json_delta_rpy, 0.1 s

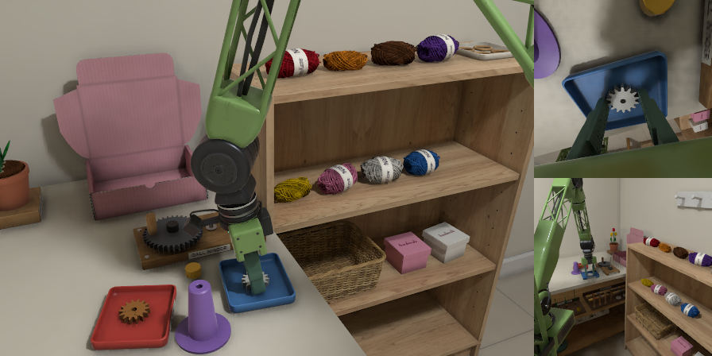R 658 -25 11, -13 -9 -99, 56 -83 0, 46. Base. Camera 408 573 531, 32 -84 -45, -94 -35 -1

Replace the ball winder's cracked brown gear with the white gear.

{"arm": {"position": {"x": 0.1, "y": -0.1, "z": 5.0}, "grip": 0.35}}
